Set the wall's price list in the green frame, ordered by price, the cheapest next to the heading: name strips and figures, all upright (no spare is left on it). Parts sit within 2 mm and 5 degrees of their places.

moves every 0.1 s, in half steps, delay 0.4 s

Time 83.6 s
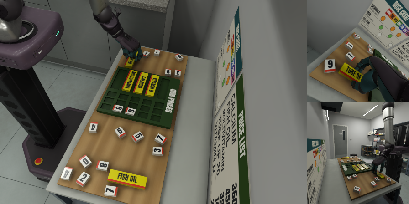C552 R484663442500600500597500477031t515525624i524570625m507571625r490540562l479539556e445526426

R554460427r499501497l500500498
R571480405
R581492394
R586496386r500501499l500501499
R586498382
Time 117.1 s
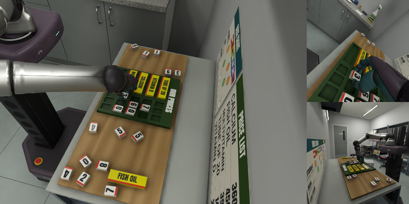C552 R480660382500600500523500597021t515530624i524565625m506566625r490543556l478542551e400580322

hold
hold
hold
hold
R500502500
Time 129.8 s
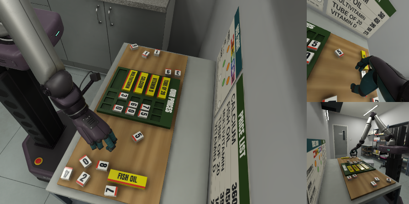C552 R466654325500600500579500439046t515516624i524578625m506578625r490540566l479539559e419520363

hold
hold
hold
hold
R498514500
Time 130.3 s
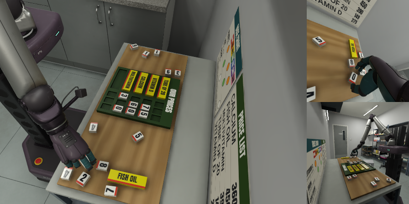C552 R455657313500600500570500429046t515516624i524578625m506578625r490540566l479539559e415523356

R498528500
R498534500
R498530502
hold
hold
hold
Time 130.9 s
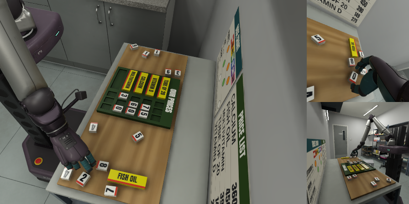C552 R455660313500600500570500429046t515516624i524578625m506578625r490540566l479539559e416525355

Rt500505500i500494500m500495500
Rt500511500i500488500m500489500
Rm500489500
Rt500502500i500499500m500499500
Rt501509499i499498499m500499499r500500498l500501499
Rt502517496i499495498m500495497r500500497l501500497
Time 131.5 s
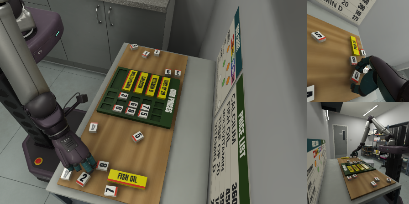C552 R455663313500600500570500429045t515517624i524577625m506577625r490540566l479539559e418528353

R498498500t502518495i499492498m500492497
R498488500t502519495i499489498m500490497r500500497l501501497
R498474502r500500497l501500497
R501452514500496500500
R502438530500492500500t501518495r500500497l500500498
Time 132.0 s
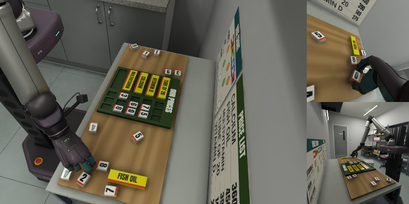C552 R455663313500600500570500429032t515524624i524571625m506571625r490540564l479539557e418528353

R509444559500482500500
R512460587500474500500
R518480611500468500500r500501498l500501498
R522490625500464500500
R523498635502462500500
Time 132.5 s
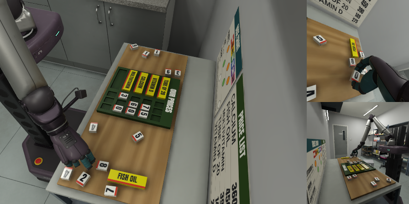C552 R455656316500600500572500430031t515524624i524570625m507570625r490540560l479539554e413521359

R521500637502460500500r500501499l500501499
R521500637500460500500
R519500633500460500500
R520504623500464500500r499501499l500501500
R517508605502468500500
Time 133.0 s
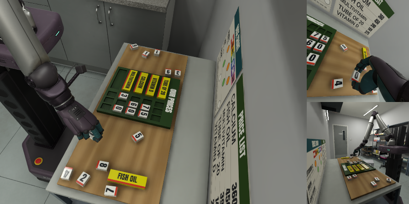C552 R459652339500600500586500449031t515524624i524570625m507571625r490541557l479540552e415516367

R512514579502476500500
R507516552502484500500
R502516530
R499512514
R498508504500498498500
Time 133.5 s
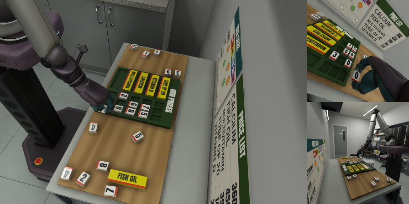C552 R463653364499600500596500472031t515524624i524570625m507571625r490542556l478542551e421515373

hold
hold
R498500500500500500500
hold
hold
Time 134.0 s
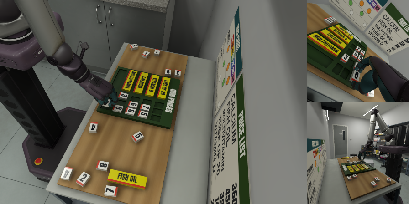C552 R464656369500600500597500477031t515524624i524570625m507571625r490542556l478542551e424517373

R498504500500504500500
R498508498500506500500
R498514498
R498514498
R498514500
R498512500
